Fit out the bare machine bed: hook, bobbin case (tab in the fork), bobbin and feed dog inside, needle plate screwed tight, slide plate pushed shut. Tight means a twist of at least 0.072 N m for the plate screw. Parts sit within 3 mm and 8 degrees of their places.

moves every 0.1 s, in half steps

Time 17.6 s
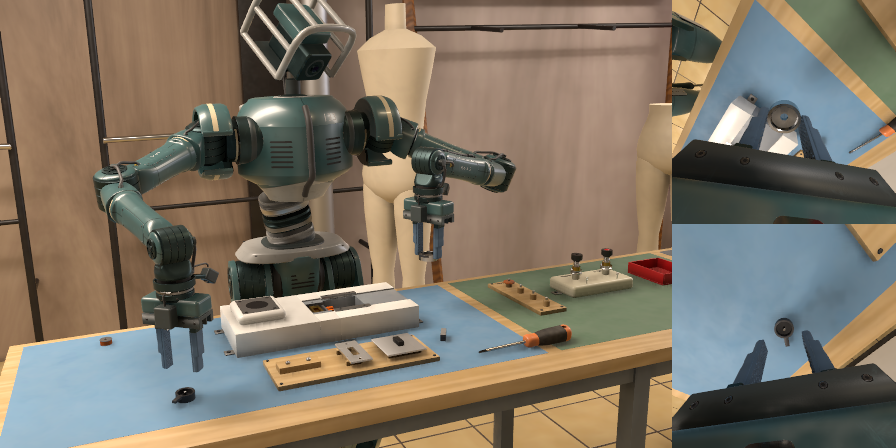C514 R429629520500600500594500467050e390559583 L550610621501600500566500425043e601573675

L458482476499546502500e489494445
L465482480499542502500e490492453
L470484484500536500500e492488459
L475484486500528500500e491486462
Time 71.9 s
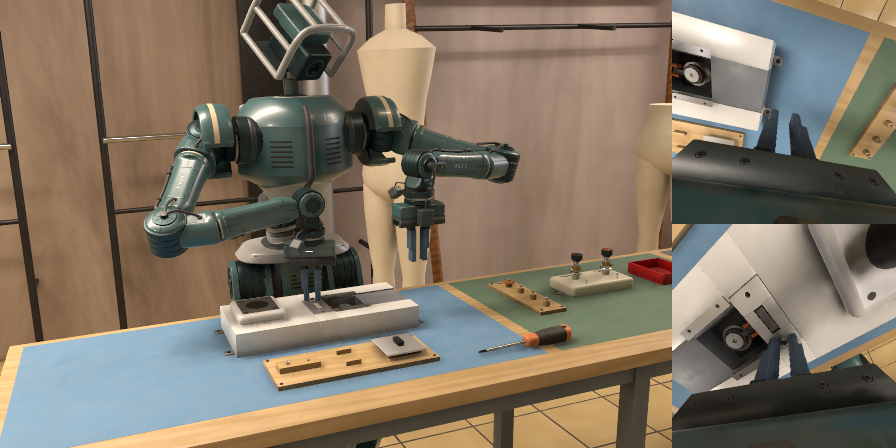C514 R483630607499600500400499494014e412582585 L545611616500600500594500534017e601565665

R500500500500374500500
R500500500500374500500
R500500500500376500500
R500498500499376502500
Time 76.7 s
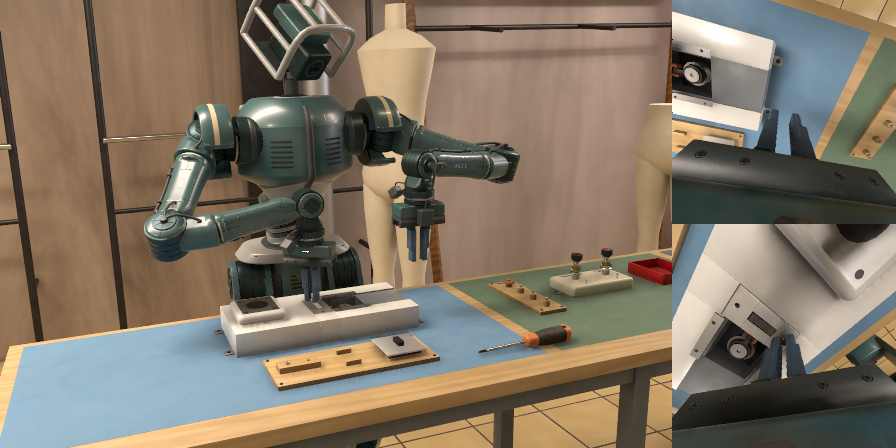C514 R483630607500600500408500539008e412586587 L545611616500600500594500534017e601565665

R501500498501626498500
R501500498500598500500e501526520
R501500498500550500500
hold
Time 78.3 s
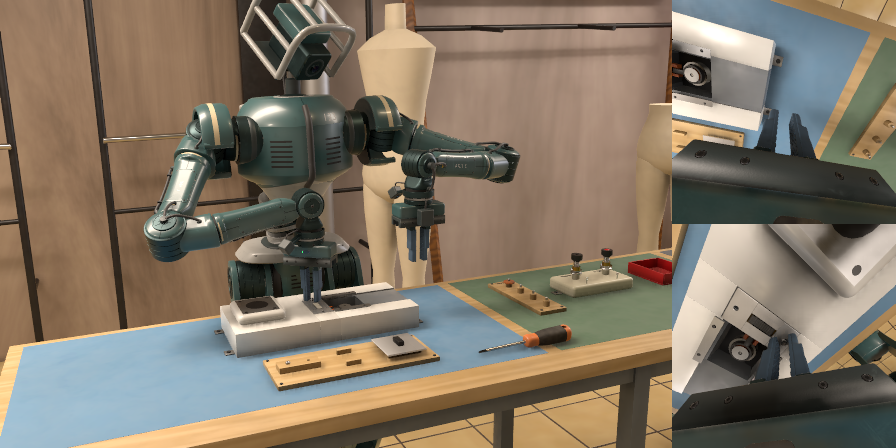C514 R483630607500600500406500534014e412584586 L545611616500600500594500534017e601565665

R500500500500384500500
R500500500500384500500
R500500500500384500500e503462480
R500500500500384500500
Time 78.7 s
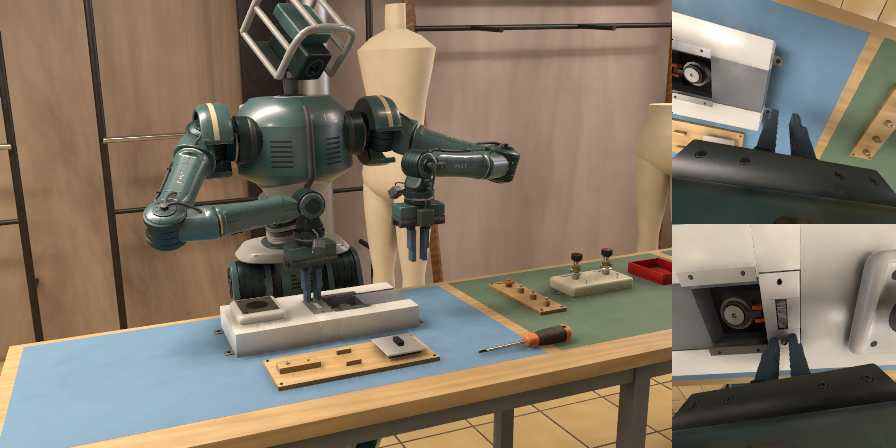C514 R483630607499600500417499444014e412577582 L545611616500600500594500534017e601565665

R500500500500384500500
R499500502500384500500
R499500502500384500500
R500500500498384499500
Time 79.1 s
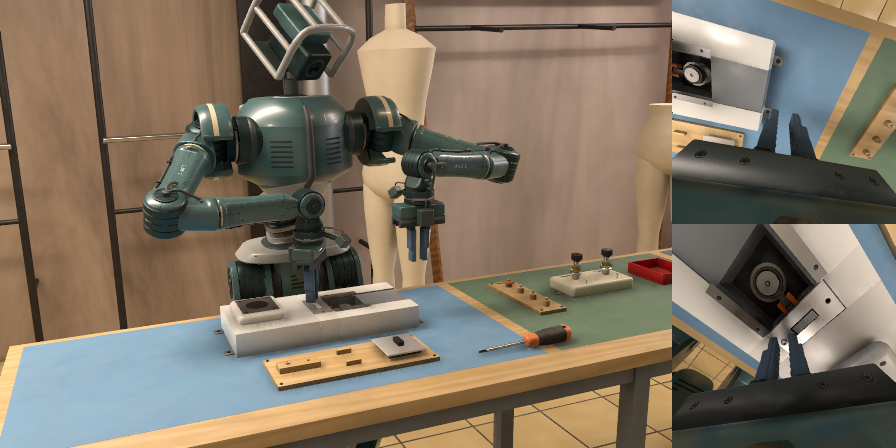C514 R483630607500600500486500401014e413571579 L545611616500600500594500534017e601565665

R502500501498384499500
R500500500499384502500
R500500500499384502500
R500500500500386500500
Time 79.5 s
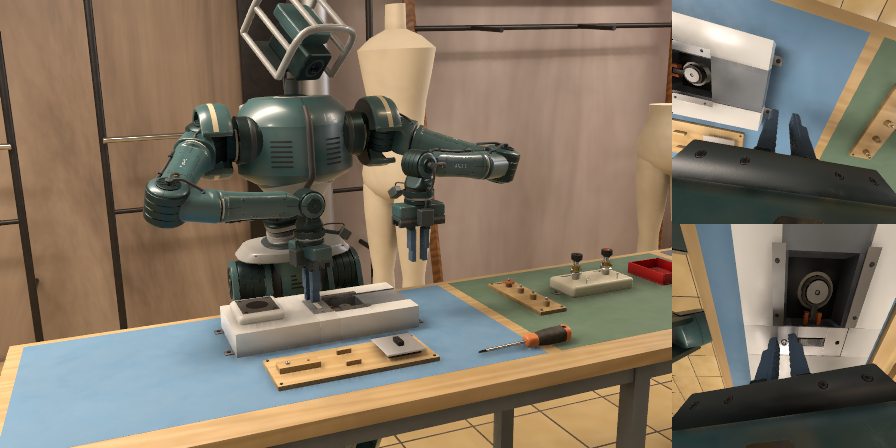C514 R483630607500600499564500423014e415565577 L545611616500600500594500534017e601565665

R500500500500384500500e510464491
R500500500500384500500
R500500500499384502500
R499500502499384502500
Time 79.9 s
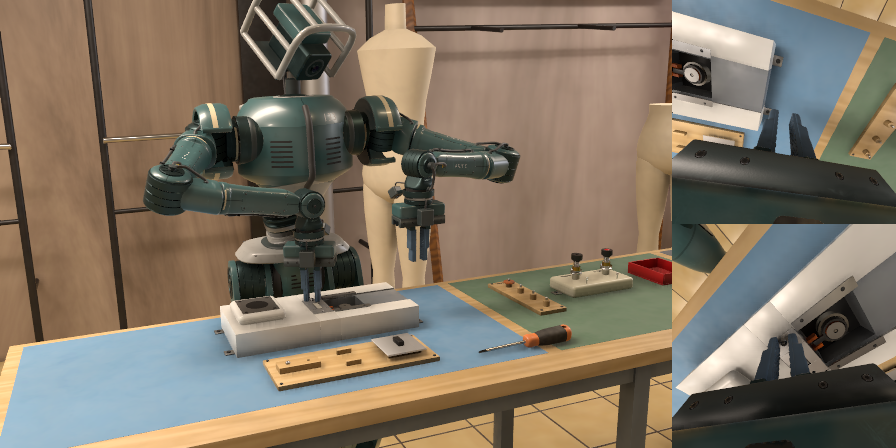C514 R483630607500600500599500486014e417559576 L545611616500600500594500534017e601565665

R500500500500384500500
R500498500500386500500
R500500500500386500500
R500500500500384500500
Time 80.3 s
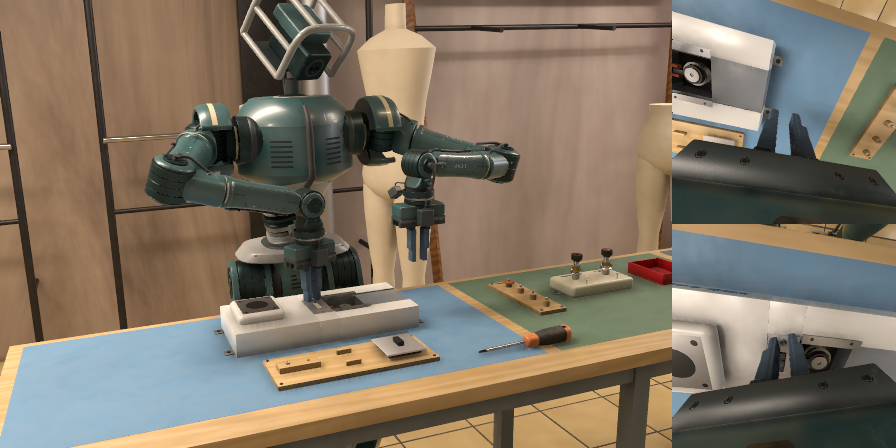C514 R483630607500600500570500571014e418554575 L545611616500600500594500534017e601565665

R500500500500384500500
R500500500497384501500
R502500501497410501486
R500500500500454500500
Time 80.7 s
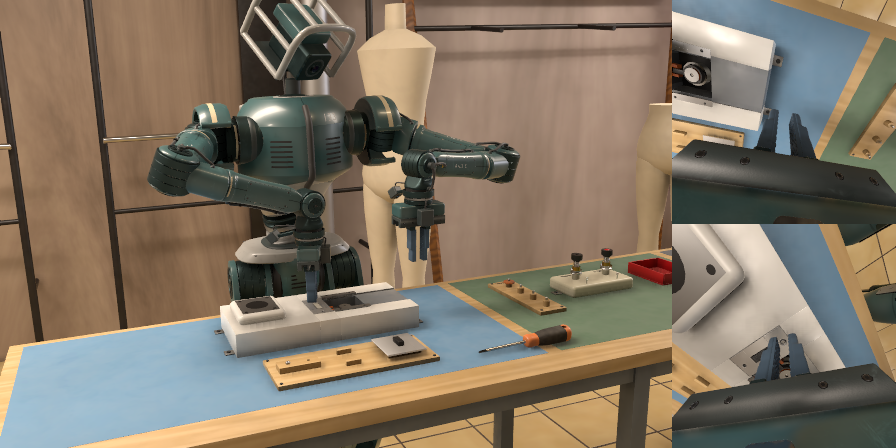C514 R483630607500600499500501600012e421549574 L545611616500600500594500534017e601565665

hold
hold
R499500502500528500500
R499500502500574500500
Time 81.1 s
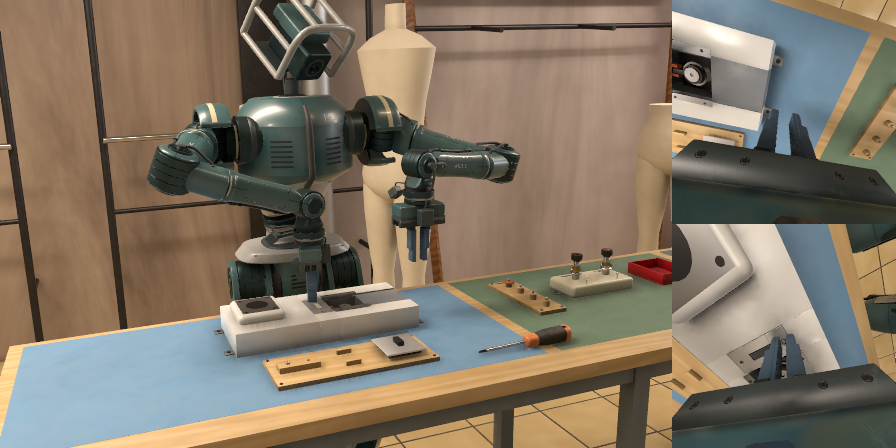C514 R483630606500600499501501600008e420550574 L545611616500600500594500534017e601565665

R499500502502610501500e493520502
R499500502503624499500
R499500502503626499500
R501500503501626498500
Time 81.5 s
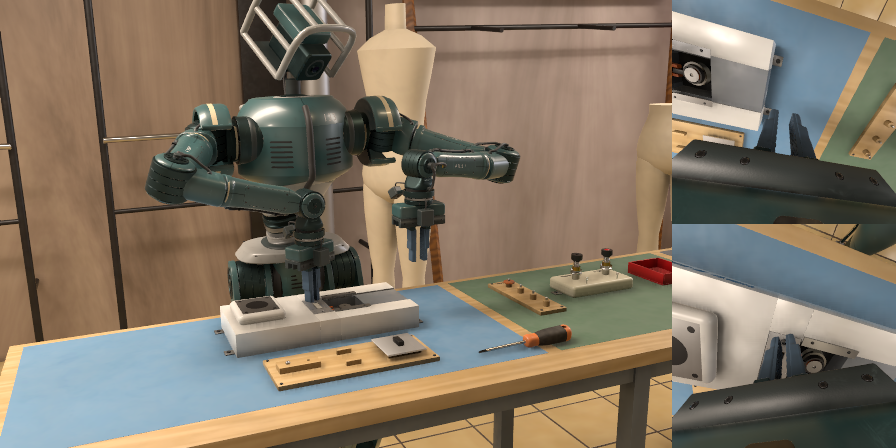C514 R483630606500600499574501567008e418554575 L545611616500600500594500534017e601565665

R501500503502626501500
R501500503503628499500
R501500503501628498500e490524505
R501500503501626498500
